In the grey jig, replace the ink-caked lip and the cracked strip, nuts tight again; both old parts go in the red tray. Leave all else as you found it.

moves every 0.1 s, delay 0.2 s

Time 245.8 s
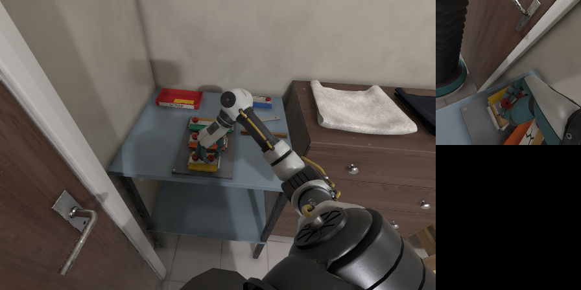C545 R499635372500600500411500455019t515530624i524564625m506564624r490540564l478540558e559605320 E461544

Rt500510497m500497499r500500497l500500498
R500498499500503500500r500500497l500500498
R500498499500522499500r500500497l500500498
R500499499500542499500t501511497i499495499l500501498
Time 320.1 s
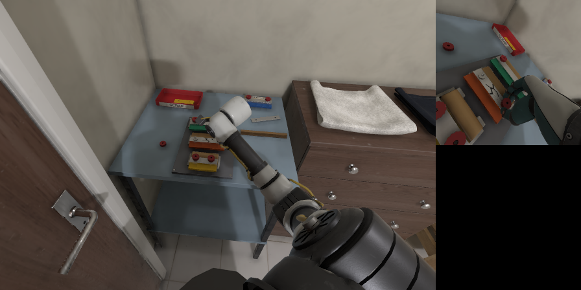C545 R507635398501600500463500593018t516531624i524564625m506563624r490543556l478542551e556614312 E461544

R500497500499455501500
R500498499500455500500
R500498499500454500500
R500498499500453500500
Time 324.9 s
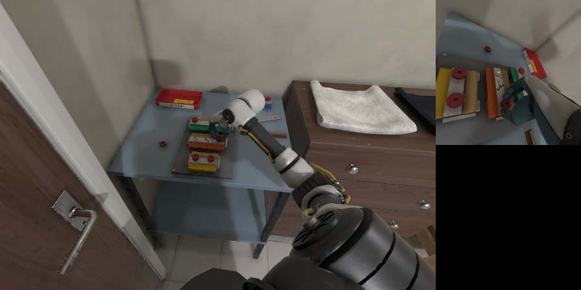C545 R506635398501600500419500559018t515530624i524563625m506563625r490542556l478541551e565605318 E461544

R500499500500454500500
R500499499500455500500
R500499499500458500500
R499498498500464499500t500512497i499494498m500495498r500501500
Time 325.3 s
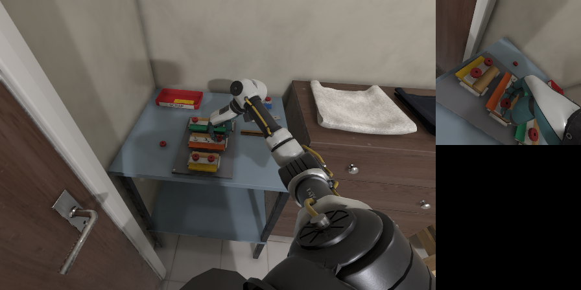C545 R507635398500600501400500495018t515530624i524563625m506563625r490542556l478541551e554598327 E461544

R499498497500477499500t500503500i500498500m500499500r500501500
R500498498500494499500t500498500i500501500m500502500r500499500
R501499498500516499500t499497500i500504500m500504500r500499500
R501499498500532499500t499494500i500507500m500507500r500499501l500500501
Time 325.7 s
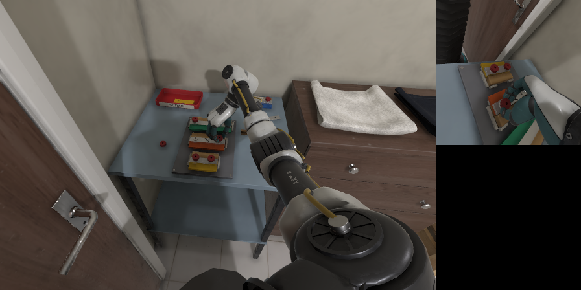C545 R507635398499600500415499448019t516529624i524563625m506563625r490543556l478541551e537589335 E461544

R501498498500539500500t499493500i499508500m500507500r500499504l500499503
R500498498500544500500t500496500i499505500l501497504
R499499498500547500500r500499507l501498505
R499498498500546501500
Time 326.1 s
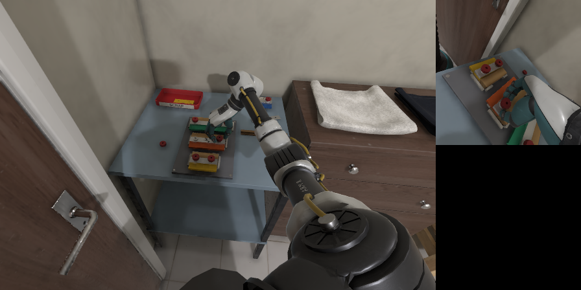C545 R507635398500600500402500482032t515523625i524570626m506570625r490541558l478541552e550597329 E461544

R499498498501546501500r500500504l501500502
R499498499501546500500r500500502l500500502
R499498499500547500500
R499499499500548500500r500500501l500500502
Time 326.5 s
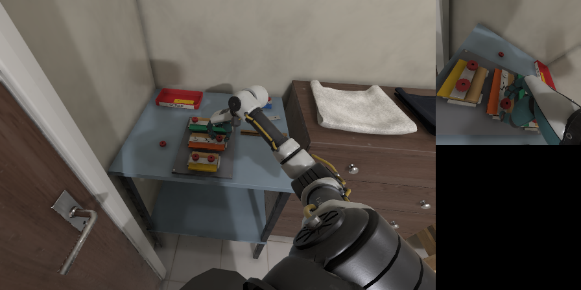C545 R507635398500600500413500549035t515522624i523572625m506572625r490540564l479539557e565603319 E461544

R499499499500551500500
R499499499500554500500
R499499499500555499500
R500499499499556499500
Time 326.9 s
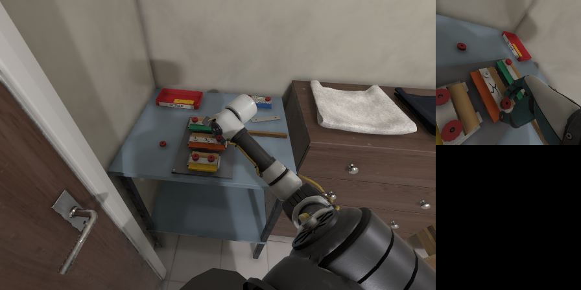C545 R506635398499600500466500594035t515522624i523572625m506572625r490540566l479539559e556614311 E461544

R499499499499557499500
R499499498499557499500t500506500i500494500m500495500
R499499498499556499500t500502500i500497500m500499500
R499498498499553499500t501508498i500496499m500497499r500500499l500501499
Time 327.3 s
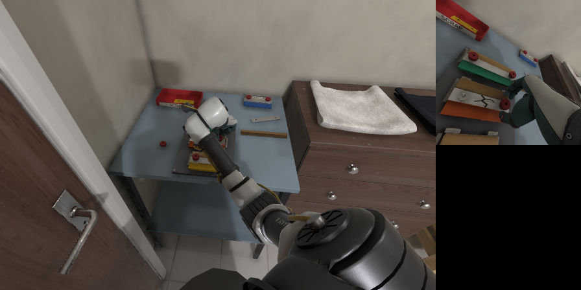C545 R507635398499600501547500588035t515522624i523572625m506572625r490540566l479539559e530618310 E461544

R499498498499533499500t500505500i500495500m500496500r499500500l500500501
Rt500503500r500500501l500500501
R500498498500502500500t500497501m500496501r500500501
Ri500495500m500496500
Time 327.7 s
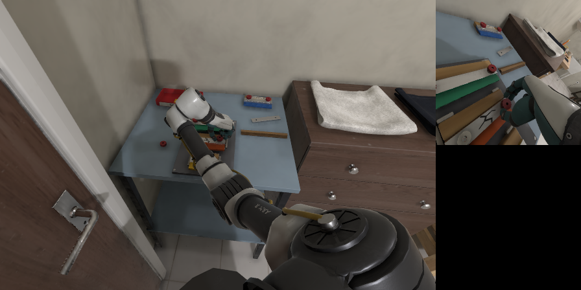C545 R507635398500600500593500538025t515528624i523567625m506568625r490540565l478539559e514609317 E461544

R500498498i500499500m500495500
R499498498500496500500t500508498i500497499m500498499r500500499l501500499
R499499498500476500500t501512497i499496498m500498498r500500497l501500497
R499499499500455500500
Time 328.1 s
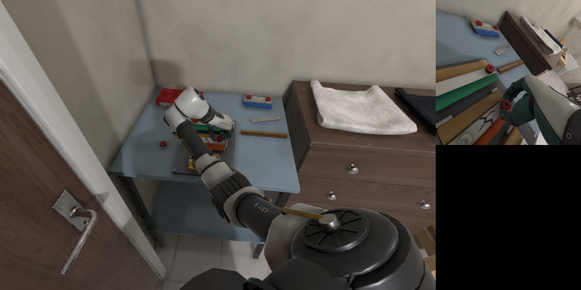C545 R507635398500600500593500536023t515525625i524563626m506563625r490540566l478539560e514609317 E461544

R500498499500446500500t500510498i499495498m500496498r500500497l501500497
R501498499500444500500t500511497i499493498m500494498r500500497l501501497
R501498499500444500500t500513497i499492498r500500497
R500498499500444500500t500515496i499491498m499494498r500500497l500500498
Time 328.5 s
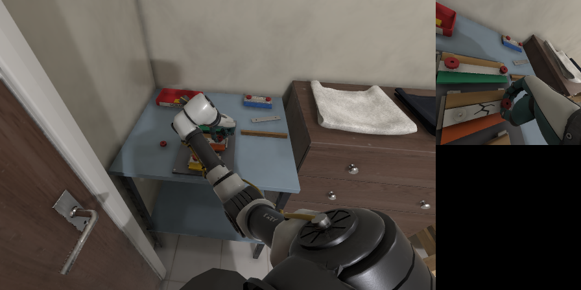C545 R507635398500600500561500579019t516529624i523563625m506563624r490540563l479539557e525617311 E461544

R500497499500445500500t500517495i499491497m499493497r500500497l500500498
R500498498500446501500t500518494i499491497l500500498
R500498498500447501500t500519494i498489497m500492497r500501497l500501498
R500497499500450501500
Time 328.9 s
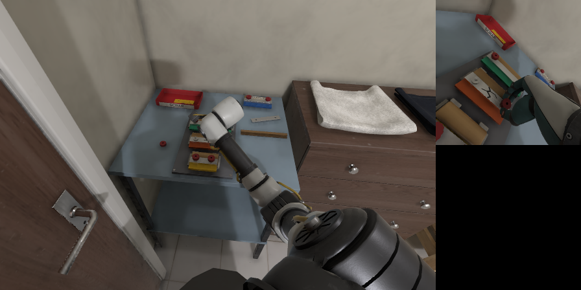C545 R507635398501600500483501599018t516529624i524562625m506562624r490540560l479540554e549616310 E461544

R500498499500453501500
R500498500500454501500m500491497r499501499l500501499
R500498500499455500500
R500498500499454500500
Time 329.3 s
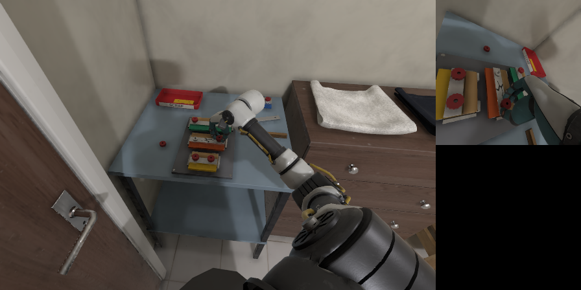C545 R506635398501600501420500560018t516530624i523562626m506562624r490541557l479541552e565605317 E461544

R500498500500454500500r500502499
R500498499500455500500
R500498499500458500500
R500498499500463500500t499513497i499492498m500494498
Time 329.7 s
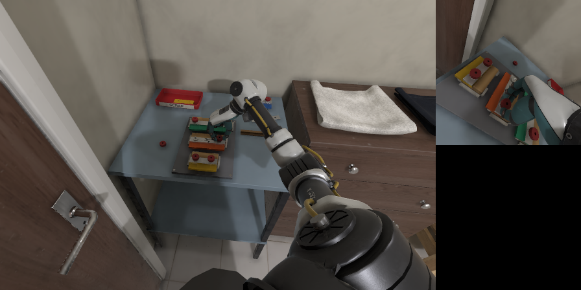C545 R507635398500600500400500497018t516530624i523562626m506562625r490542556l478541551e554599327 E461544

R499498498500476500500t500504499i500498499m500498499r500499500
R500498498500492499500t500499500i500501500m500501500
R501498499500514498500t500497500i500504500m500504500
R501498499501531499500t499496500i499507500m500506500
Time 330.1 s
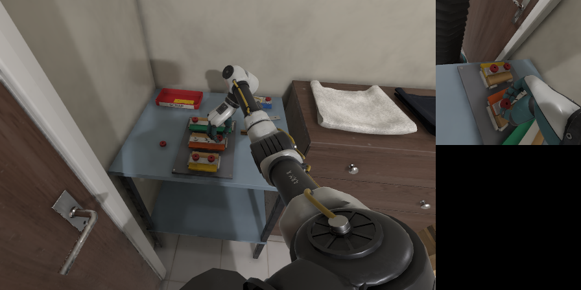C545 R507635398499600500415499448019t516529624i524563626m506562625r490543556l478541551e537589336 E461544

R501498497501539500500t499493500i499509499m500508500r500499502l501498503
R501498497500543500500t499496500i500506500r500498506l500498505
R500499498500547500500t499498500i501502500r500499505l500499504
R498498498500547501500l500500502
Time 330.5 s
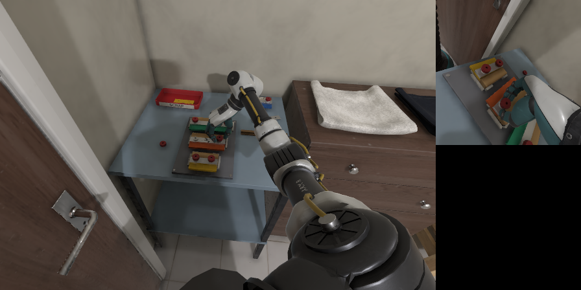C545 R507635398500600501402501481030t516524624i523570625m506568625r490542556l478541551e550597329 E461544

R498498498500545501500i500499500r500500502l500500503
R499498499500545500500m501500500r500500502
R499499499500546500500r500500502
R499499499501549500500r500500502l501500502
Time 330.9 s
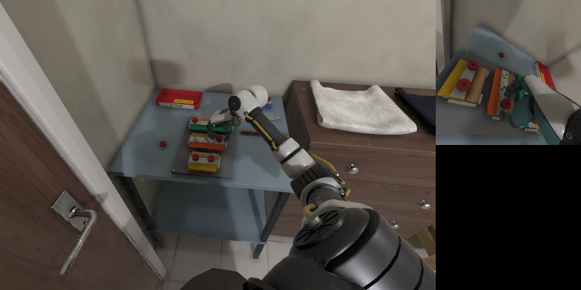C545 R506635398500600500412501548035t515522624i524572625m506572625r490541562l478540556e565603319 E461544

R500499499500552500500r500500502
R500499499500553500500r500500502
R499499499500555499500
R499499499499556499500
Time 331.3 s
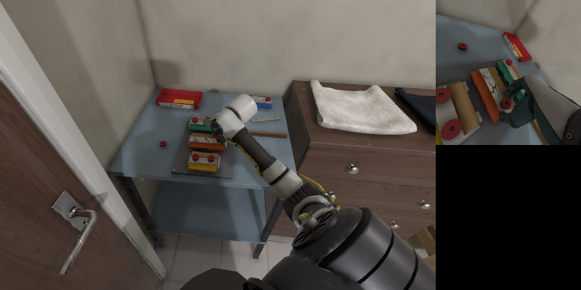C545 R506635398499600500465500594035t515522624i524572625m507572625r490541565l479539559e556614312 E461544

R499499499499557499500
R499499498499557499500t500505500i500495500m500496500
R499499498499556499500t500504500i500496500m500497500
R499498498499554499500t500508498i500496499m499497499r500500499l500500499
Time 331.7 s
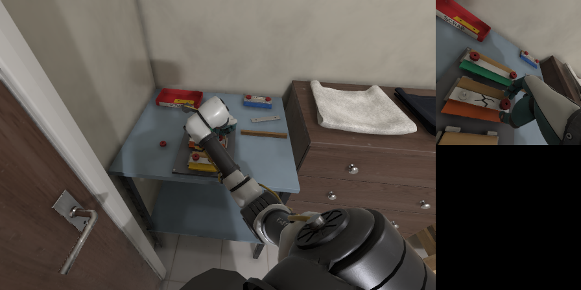C545 R507635398499600500545500589035t515522624i524572625m507572625r490541566l479539559e531618310 E461544

R499498498499535499500t500504500i500495500m500496500r500500501l500499500
R500497498500514499500r500500501
Rt500497501i500496501m500497501l500500501
Ri500496500m500496500
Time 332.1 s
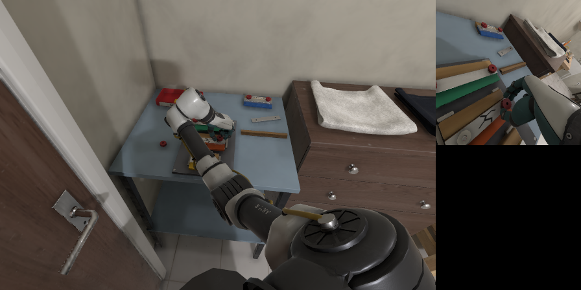C545 R507635398500600500592500539024t515528624i524566625m506567624r490541565l479539559e514609317 E461544

Rt500502499i500498499m500498500
R499499498t500509498i499496498m500498499r500500499l501500499
R498499498t501512497i499495498m500498498r500500497l501500497
R498500498t501512497i499494498m500496498
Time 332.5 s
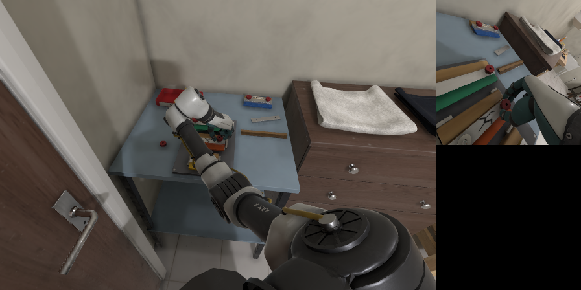C545 R507635398500600501593500536022t515526625i524562626m506563625r490541566l478539560e514609317 E461544

Rt501512497i499492498m499495498r500500497l501500497
Rt502512497m499494498r500500497l501500497
Rt502514496i498491497m500493497r500500497
Rt502516496i498490497m500492497r500500497l500500498
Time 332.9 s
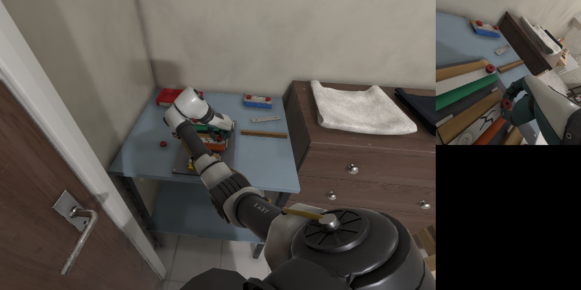C545 R507635398500600501593500536019t515529624i524563625m506564624r490540563l479539557e513609317 E461544

R500499498500491500500t502518495i498489497r500500497l500500498
R500499498500472500500l500501498
R500499498500457500500r500501497l500501498
R500499499500451500500i498489496m500492497
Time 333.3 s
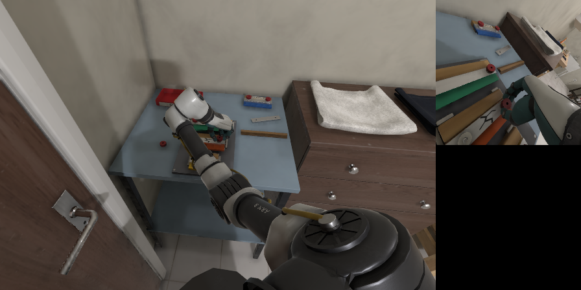C545 R507635398500600500591500541018t515530624i524562625m506563624r490540560l479539554e514610316 E461544

R500499499500450500500
R500499499500450500500r499501499l500501499
R500499499500450500500
R500499499500450500500
